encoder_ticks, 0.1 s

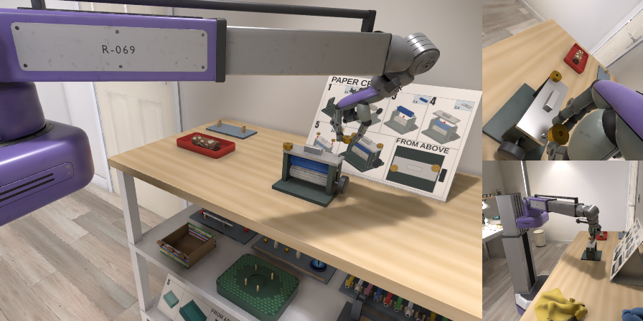R joints 44 88 295 31 -108 -121, 612 -426 163, 1 -1 -100, 14 99 -1, 20, tips 15 30 122, 24 64 123, 6 65 123, -8 28 64, -17 31 56. Torso joints 713. Base. Camera -155 -558 421, 79 45 -41, 50 -87 1
2546,3049,295,2399,817,667,20,15,30,122,24,64,123,6,65,123,-8,28,64,-17,31,56,713,0,0,2048

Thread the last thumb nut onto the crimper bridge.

2516,3037,312,2336,745,518,6,16,44,117,23,57,121,6,59,120,-8,28,63,-16,31,57,713,0,0,2048
